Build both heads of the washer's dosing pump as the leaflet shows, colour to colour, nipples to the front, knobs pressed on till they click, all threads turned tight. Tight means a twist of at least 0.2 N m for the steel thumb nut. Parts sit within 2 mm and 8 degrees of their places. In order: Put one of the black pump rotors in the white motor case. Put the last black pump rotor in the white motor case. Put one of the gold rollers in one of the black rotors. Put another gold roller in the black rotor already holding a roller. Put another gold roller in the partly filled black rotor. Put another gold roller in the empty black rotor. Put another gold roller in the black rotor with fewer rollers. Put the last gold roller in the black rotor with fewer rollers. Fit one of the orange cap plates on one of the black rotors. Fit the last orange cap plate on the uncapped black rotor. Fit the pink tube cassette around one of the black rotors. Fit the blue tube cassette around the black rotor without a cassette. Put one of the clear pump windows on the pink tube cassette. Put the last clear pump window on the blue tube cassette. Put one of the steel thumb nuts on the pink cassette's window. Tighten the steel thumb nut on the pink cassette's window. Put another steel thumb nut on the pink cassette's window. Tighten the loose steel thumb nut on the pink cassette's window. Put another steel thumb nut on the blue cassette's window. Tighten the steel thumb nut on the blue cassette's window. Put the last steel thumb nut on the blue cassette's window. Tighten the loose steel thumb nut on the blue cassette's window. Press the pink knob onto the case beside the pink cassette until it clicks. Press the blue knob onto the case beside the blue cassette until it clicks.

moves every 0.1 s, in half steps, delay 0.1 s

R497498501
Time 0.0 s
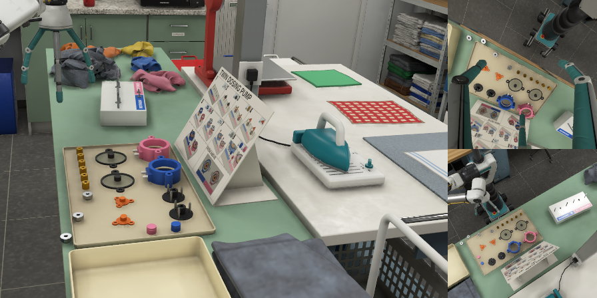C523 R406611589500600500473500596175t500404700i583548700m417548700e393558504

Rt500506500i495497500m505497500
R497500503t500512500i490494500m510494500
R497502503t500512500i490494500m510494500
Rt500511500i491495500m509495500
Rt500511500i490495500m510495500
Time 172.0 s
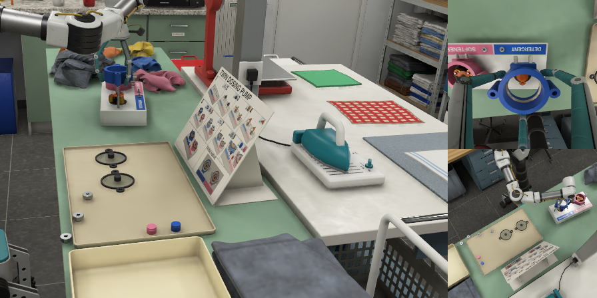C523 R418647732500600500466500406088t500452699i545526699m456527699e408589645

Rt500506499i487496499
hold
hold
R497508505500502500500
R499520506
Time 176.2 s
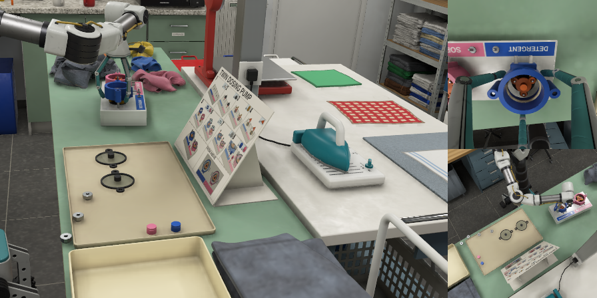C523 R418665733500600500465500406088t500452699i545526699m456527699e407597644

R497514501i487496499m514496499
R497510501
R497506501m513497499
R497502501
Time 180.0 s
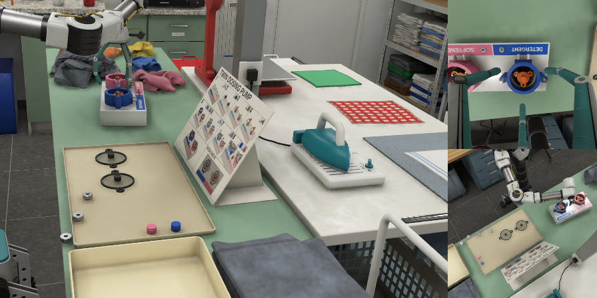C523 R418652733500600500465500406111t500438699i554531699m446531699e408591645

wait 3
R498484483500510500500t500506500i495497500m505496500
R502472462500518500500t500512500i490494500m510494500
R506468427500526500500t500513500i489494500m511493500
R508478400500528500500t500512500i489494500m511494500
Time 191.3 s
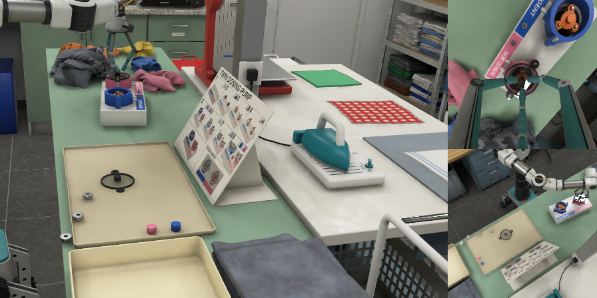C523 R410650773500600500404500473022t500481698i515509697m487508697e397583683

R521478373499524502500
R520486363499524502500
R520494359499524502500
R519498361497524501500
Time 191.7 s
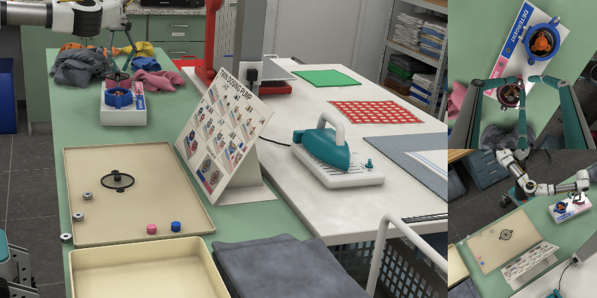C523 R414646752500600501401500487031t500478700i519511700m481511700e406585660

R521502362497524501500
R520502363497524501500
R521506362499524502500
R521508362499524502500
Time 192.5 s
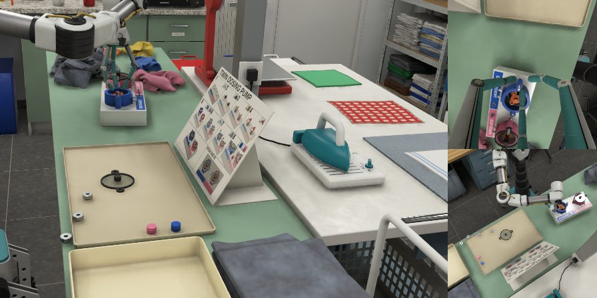C523 R422649704500600500401500515031t500478700i519511700m481511700e406588615

R522514364500524500500
R520516363500524500500
R522518364500524500500
R521520362499524502500
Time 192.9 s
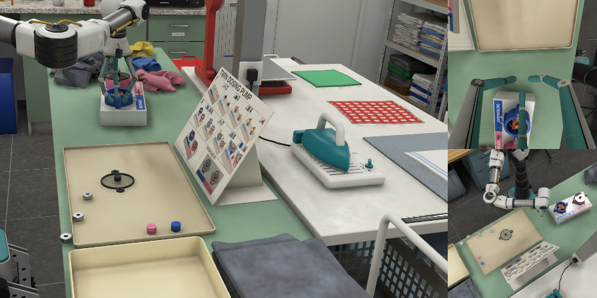C523 R426652681500600501404500529031t500478700i519511700m481511700e398588594

R522522364499524502500
R520522363497524501500
R522524364498524499500
R522526364498524499500
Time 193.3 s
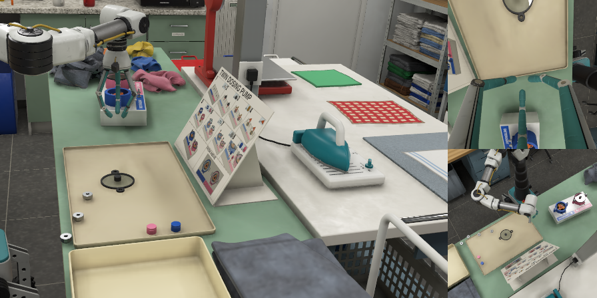C523 R430656657500600500409499542031t500478700i519511700m481511700e388587577

R522530364500526500500
R521532366500524500500
R521536366500524500500
R520540368498524499500
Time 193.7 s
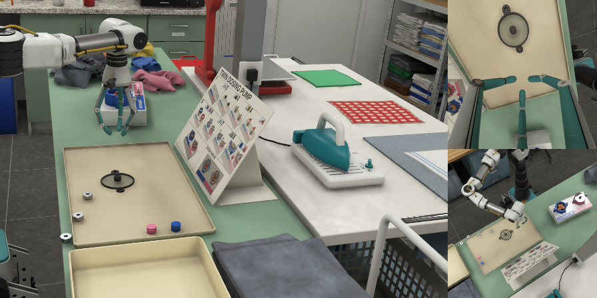C523 R434662634499600501416499555031t500478700i519511700m481511700e376584564

R518548374498524499500
R517554385498524499500
R512556408500524500500
R509554438500524500500
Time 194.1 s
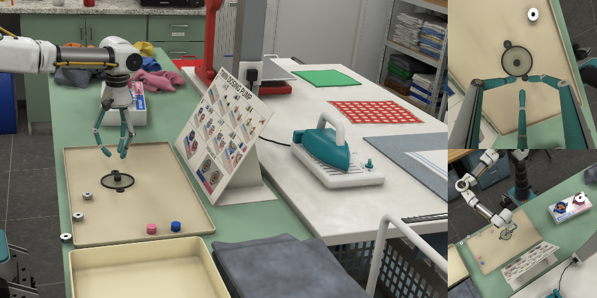C523 R438670613499600500425499566031t500478700i519511700m481511700e368582558

R503540467498520499500
R500522488
R499506497499506497500
R497498501
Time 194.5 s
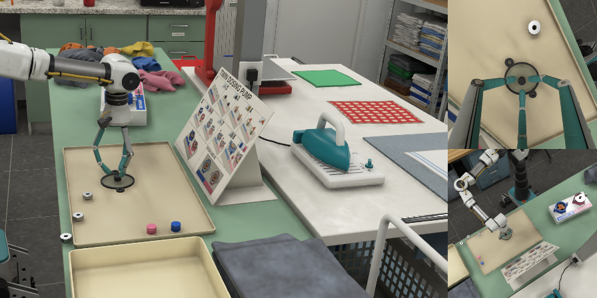C523 R439677606499600500432500574031t500478700i519511700m481511700e368582557

hold
R496496502500500500500
R498500503
R498508503
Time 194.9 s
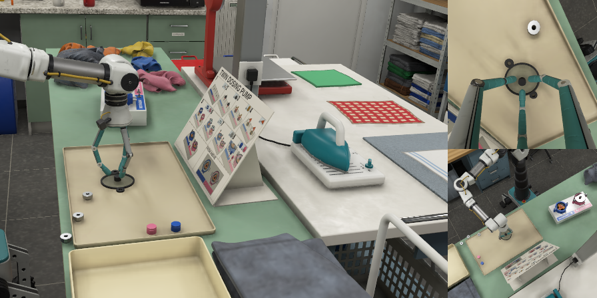C523 R439677606500600500433500574031t500478700i519511700m481511700e367582557

R500518504
R500522504
R499518502
R497510501
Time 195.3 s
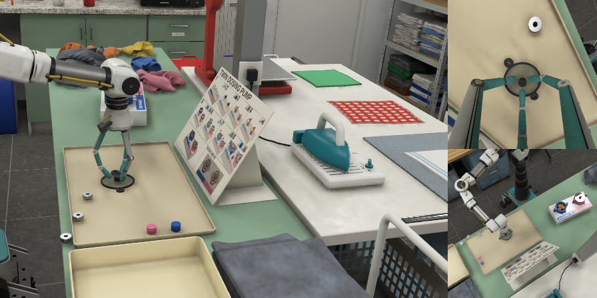C523 R439681607500600500433500574031t500478700i519511700m481511700e368584558

hold
hold
hold
Rt500503500i497499500m503499500
Rt500506500i496498500m505498500
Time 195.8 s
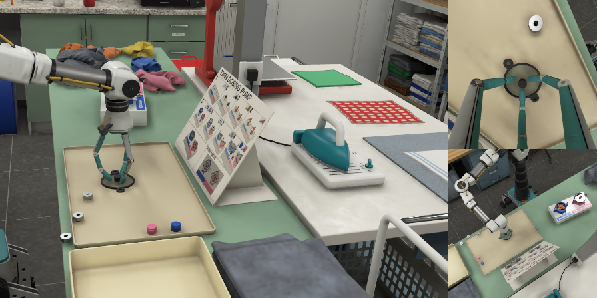C523 R439681607500600500433500574030t500479700i518510700m482511700e368584558

Rt500506500i496498500m505497500
Rt500506500i496497500m504497500
Rt500506500i496497500m504497500
Rt500501500i496497500m505497500
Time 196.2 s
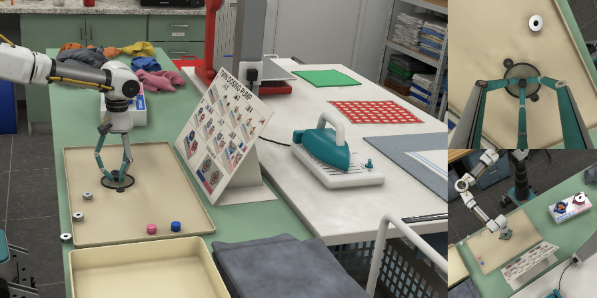C523 R439681607500600500433500574017t500486700i514508700m487507700e368584558

Rt500503499i497498499m503498499
Rt500507497i492496497m507496497
R496494502
R497474505i493496497m507496497
R495448513
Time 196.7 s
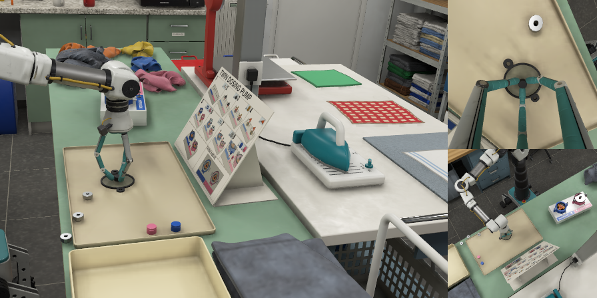C523 R439681607500600500433500574016t500487699i513508700m488507700e368583558

R491430539500502500500i493495497
R485422570
R481428600500504500500
R480434618e544508535
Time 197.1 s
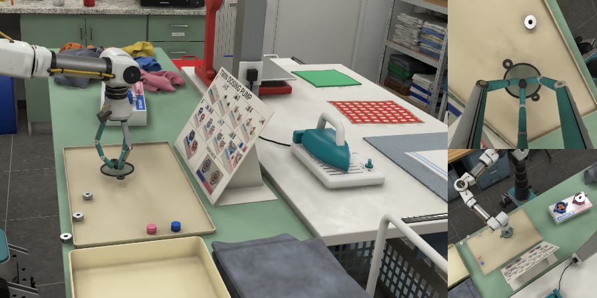C523 R438671614500600500434500575015t500487699i513508699m488507700e370583559

R476442627500504500500e554510546
R476446632
R473452633500504500500
R475456634
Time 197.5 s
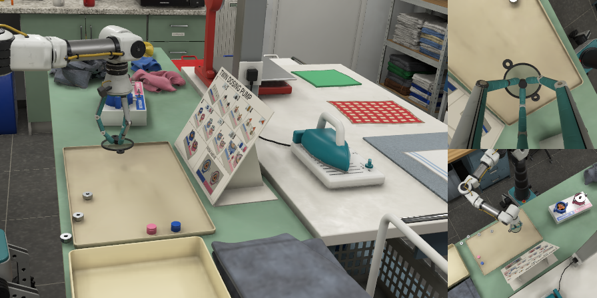C523 R435661635500600500435500576015t500487699i513508699m488507700e380585568

R475460634500504500500
R474462635
R474464635500504500500
R474466635e560508591
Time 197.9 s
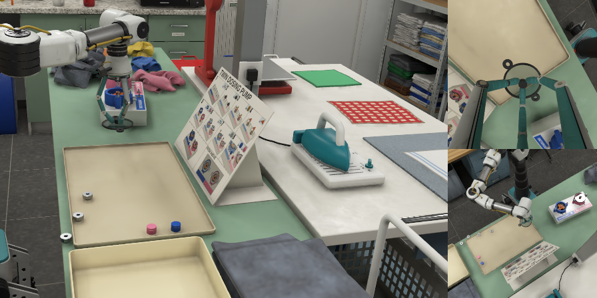C523 R431655658500600500437500577015t500487699i513508699m488507700e391588582

R474468635502504501500e558504599
R473470637e555500604
R473474637500504500500
R473476637
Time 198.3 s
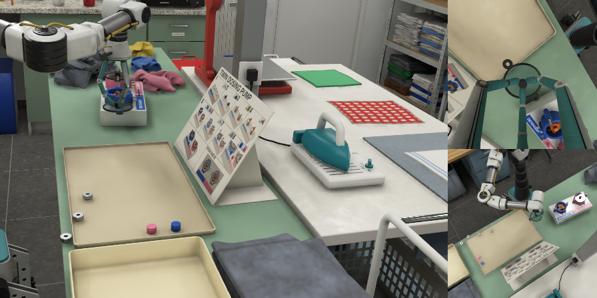C523 R427650681500600500438500579015t500487699i513508699m488507700e401588600

R473478637
R473480637501502498500
R472484639501504498500
R473490637
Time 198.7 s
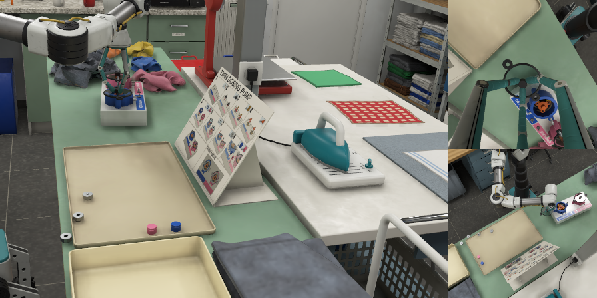C523 R423647704500600500439500580015t500487699i513508699m488507699e407588621

R473498633502504501500
R475508622
R479520595503504499500
R486528564
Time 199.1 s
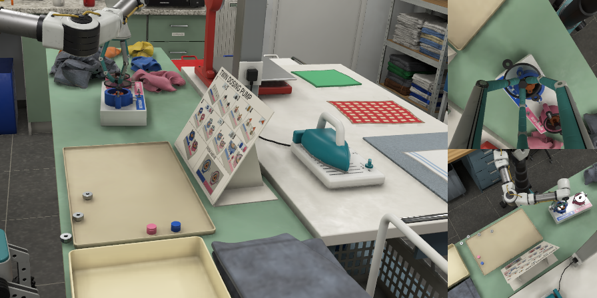C523 R419647726499600500441499581015t500487699i513508699m488507699e408589641

R492522530501502498500t500505499i492496497m507494497
R496512511
hold
hold
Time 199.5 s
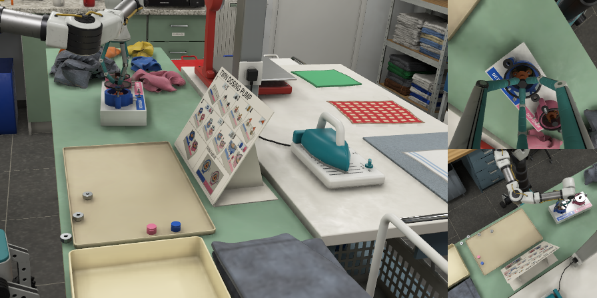C523 R418651732500600500442500582015t500486700i513507699m488507699e408590644

hold
R497498501500504500500
R498500499
R498504499500504500500
R497508501
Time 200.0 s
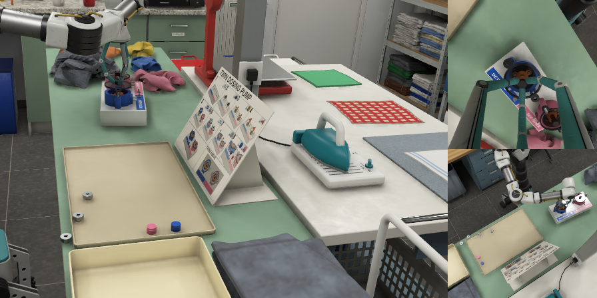C523 R418651732500600500443499582015t500486700i513507699m488507699e408591644

R497508501i493496497m507496497
hold
hold
hold
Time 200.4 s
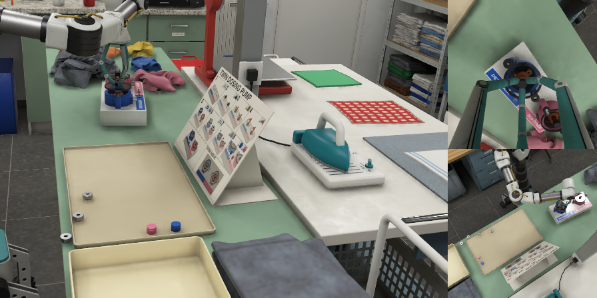C523 R418652732500600501444499583015t500486700i513507699m488507699e408591644

R497504501
R497510501
R497516501
R496516502
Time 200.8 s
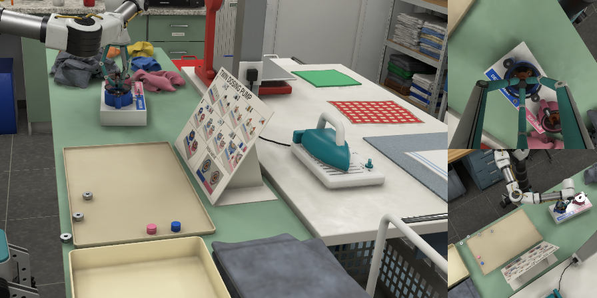C523 R418654732500600500444499583015t500486700i513507699m488507699e408592644

R496514502
R496510502
R497506501
hold
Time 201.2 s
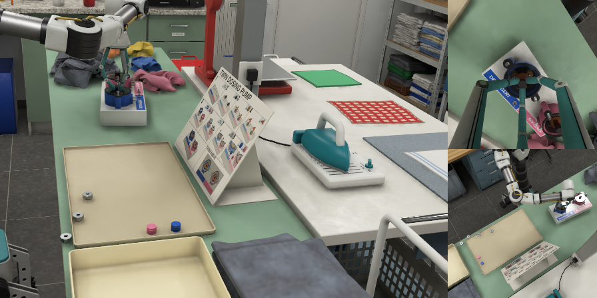C523 R418657732500600500444499583016t500486700i513508699m488507699e408593644

Ri494495498
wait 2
Rt500503499i497497499m504498499
Rt500499500i499500500m500500501
Ri501501500m499500500
Rt500498500i501501500m498501500
Rt500498500i502501500
Rt500497500i503501500m497501500
Rt500489500i509505500m491505500
Rt500487500i510506500m490506500
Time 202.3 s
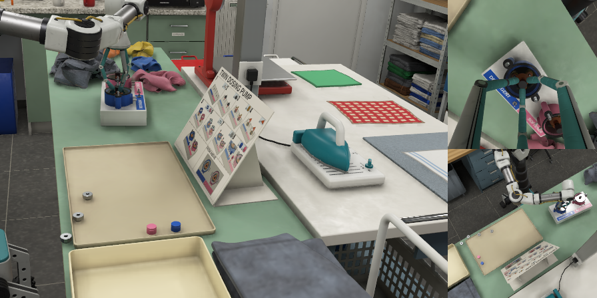C523 R418657732500600501444499583022t500483699i516509699m485509699e408593644

Rt500489500i509505500m491505500
Ri506503500m494503500
R497490501t500501500i499499500m501499500
R497472501t500507499i491495498m509495498
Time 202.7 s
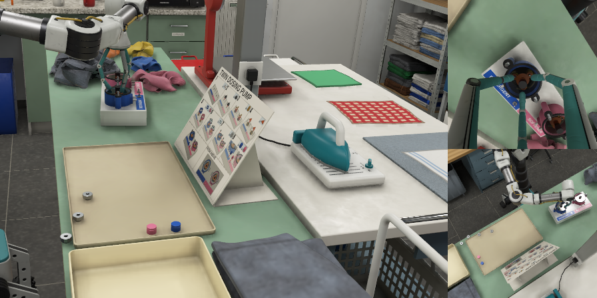C523 R418657732500600500444499583046t500471699i526515699m475514699e408593644

R497458489498494499500
R499454467498480499500m506497499
R499464434498468499500t500498501i503502502m496502502
R501476403500460500500
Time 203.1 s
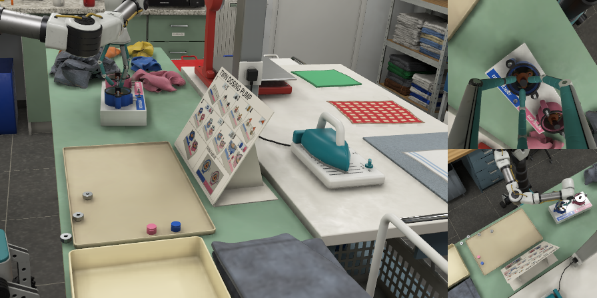C523 R418651729500600500439500579028t500478698i517510697m484509698e408590640

R503486381500456500500
R502494369500456500500
R502500367500456500500
R502506367499458502500
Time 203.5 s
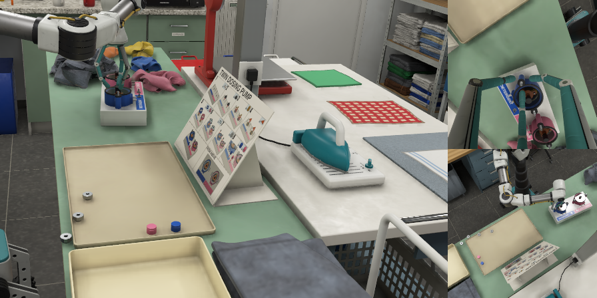C523 R419649709501600500421500561036t500475699i521513699m479512699e407589619

R502508367499456502500
R502510367497456501500
R502510367497456501500
R501514368499458502500
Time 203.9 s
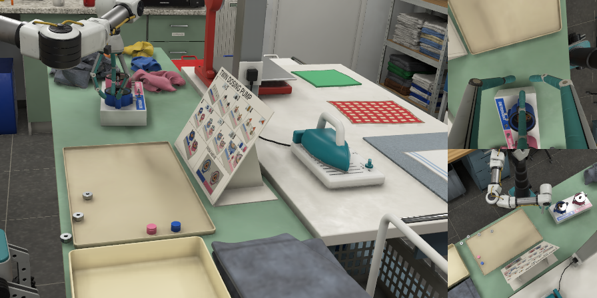C523 R420651686500600500408500539036t500475699i521513699m479512699e400589597

R502514369500458500500
R503516368500458500500
R502516367498456499500
R502518367498456499500
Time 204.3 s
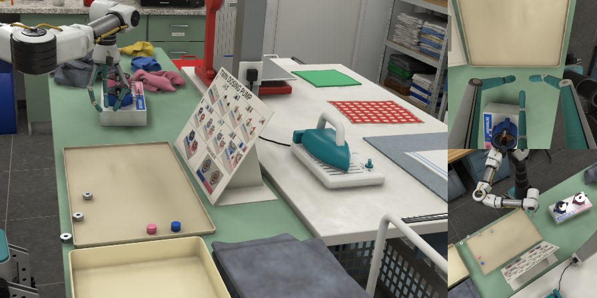C523 R421653663500600501401500515036t500475699i521513699m479512699e388587578

R501518368500456500500
R502520369500456500500
R502520369500456500500
R502522369498456499500
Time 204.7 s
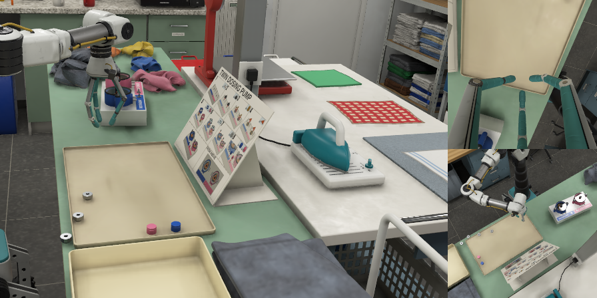C523 R421657641500600501401500489036t500475699i521513699m479512699e374583562

R502524369498456499500
R502526369498456499500
R502528369500458500500
R502530369500458500500
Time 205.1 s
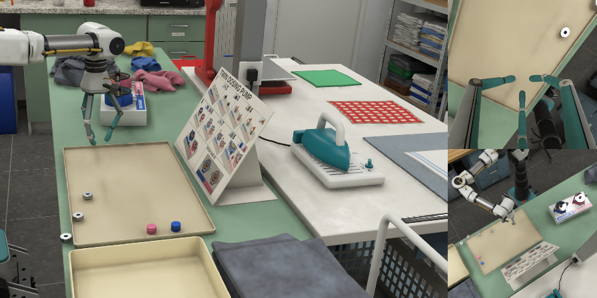C523 R422662618500600500407500464036t500475699i521513700m479512699e360577553

R501534371500456500500
R501536371500456500500
R503540376498456499500e455486478
R502544385498456499500e464490486
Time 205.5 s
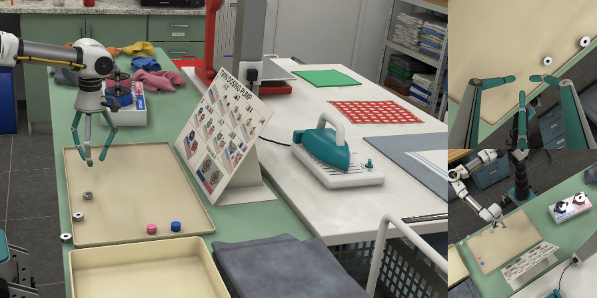C523 R423668596499600501419500442036t500475699i521513700m479512699e350572548

R503546409498456499500
R499546434498456499500
R498534464500464500500
R497518485
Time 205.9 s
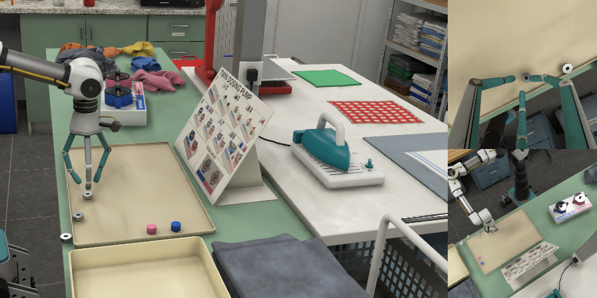C523 R424676581499600500436500423036t500475699i521513700m479512699e348571547

hold
hold
hold
hold
hold
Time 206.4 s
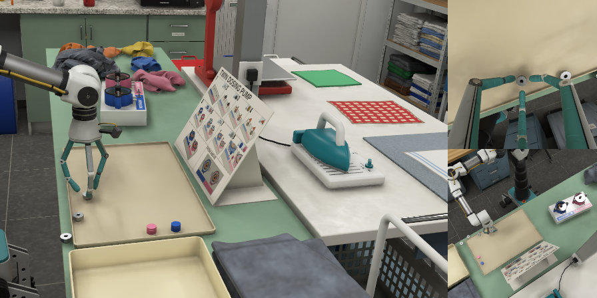C523 R424678579499600500441500419036t500475699i521513700m479512699e348571547

R498496503
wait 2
R500508504
R500518504
R500522504
R500518504
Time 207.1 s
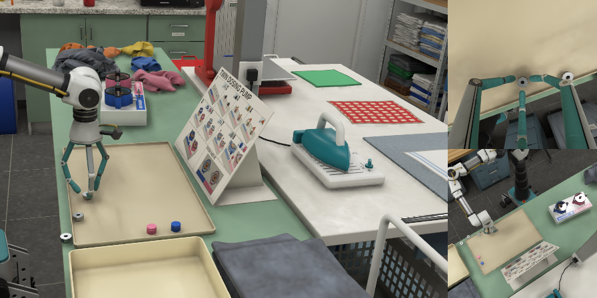C523 R424680580499600500441500419036t500475699i521513700m479512699e349572547

hold
hold
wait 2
Rt500504500i496497500m504498500
hold
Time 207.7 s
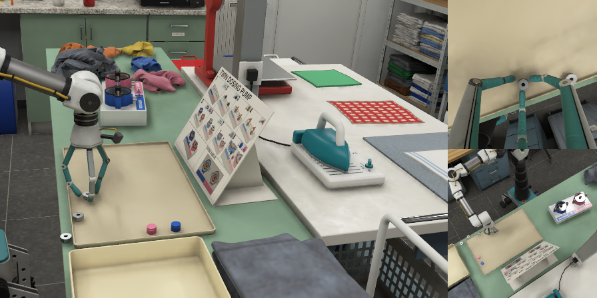C523 R424682580499600500441500419036t500475699i521512700m479512699e350572547

Rt500504500i496497500m504498500
Rt500504500i496498500m504498500
Rt500504500i496498500m504498500
Rt500504500i499500500m501500500
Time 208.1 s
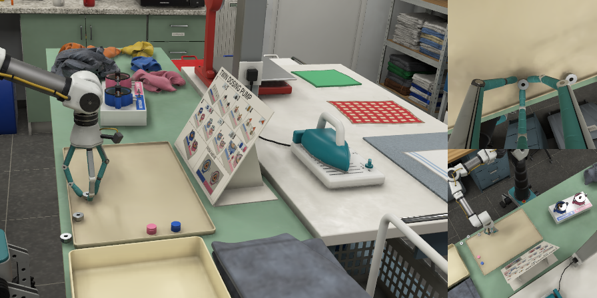C523 R424682580499600500441500419025t500482699i517509700m484509700e349572547

Rt500504501
Rt500501500i497499499m502499499
Rt500504498i491495497m508495497
Rt500507496i486492495m513492495
R496484502500496500500t500509497m514492495
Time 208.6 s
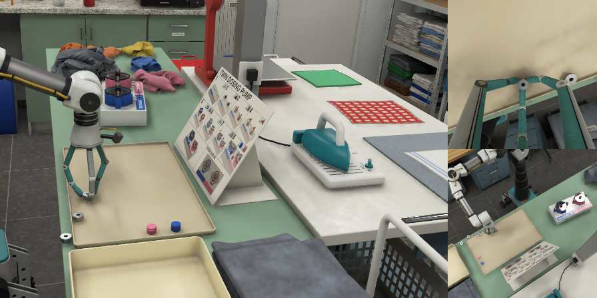C523 R424682580499600500441500419022t500484699i515509699m484509699e349572547

R496462507500492500500m514493496
R495440527501482498500
R492432558501470498500
R490432592500460500500
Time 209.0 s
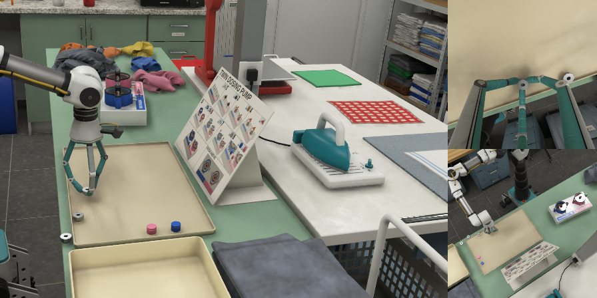C523 R424676582500600500446500416020t500485699i515508699m485509700e348571547

R489440614500456500500
R488448627499454502500
R488454632500454500500
R486458635500454500500
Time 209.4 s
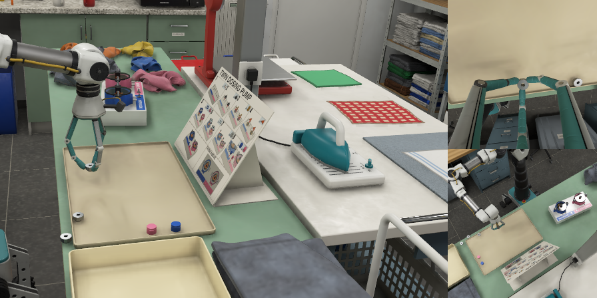C523 R423666601500600500469500405020t500485699i515508699m485509700e354574550

R486462638500454500500
R484464639500454500500
R486466638500454500500
R486468638500454500500i487495496m514493495
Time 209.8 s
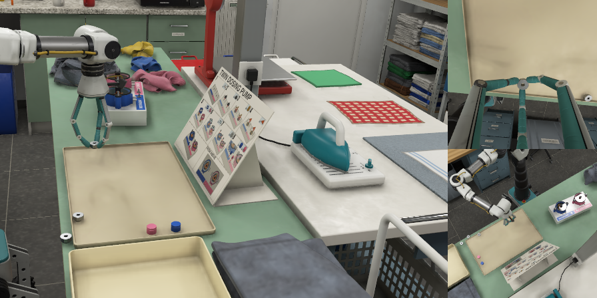C523 R421660624500600500496500400020t500485699i515508699m485509700e367579557

R486470638502454501500e585524568
R486474638500454500500e585520576
R486474638500454500500e585518585
R484474639500454500500
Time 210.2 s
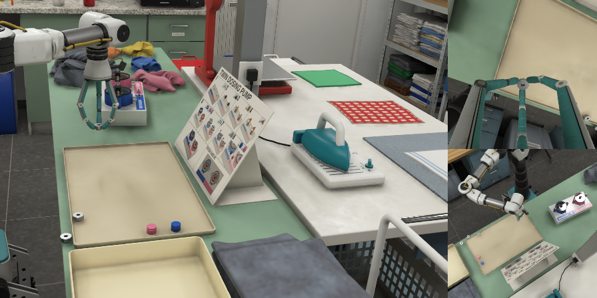C523 R419656647500600500523500403020t500485699i515509699m484509700e382584570

R484476639500456500500
R486476638500456500500
R486478638501456498500
R485478640501454498500
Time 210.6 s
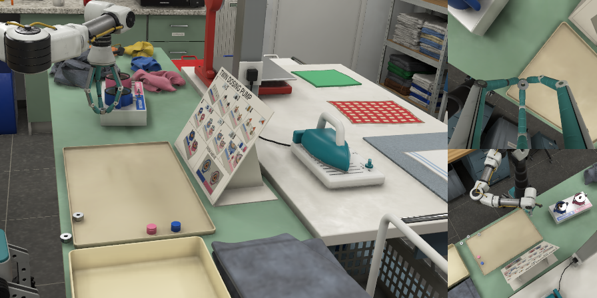C523 R417652671500600500548500412020t500485699i515509699m485509700e396587589

R485480640501454498500
R485480640500454500500
R485482640500454500500
R484482639500454500500
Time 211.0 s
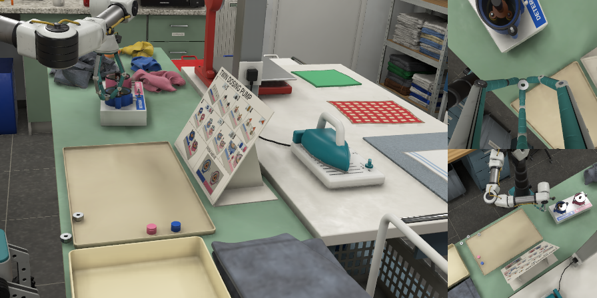C523 R415649694500600500570500428020t500485699i515509699m485509700e405588611

R484484639503454499500
R484484639503454499500
R485486640503454499500
R485486640501454498500
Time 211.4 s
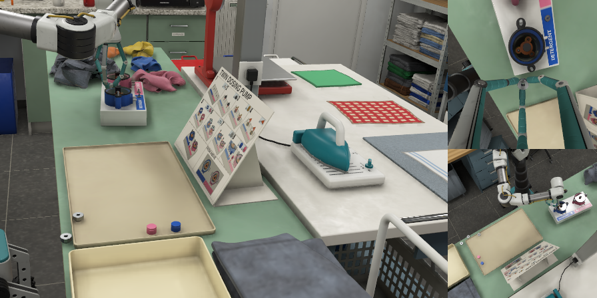C523 R413647718500600500586500450020t500485699i515509699m485509700e409587634

R485488640501456498500
R485490640501456498500
R485492640501454498500
R485494640501454498500
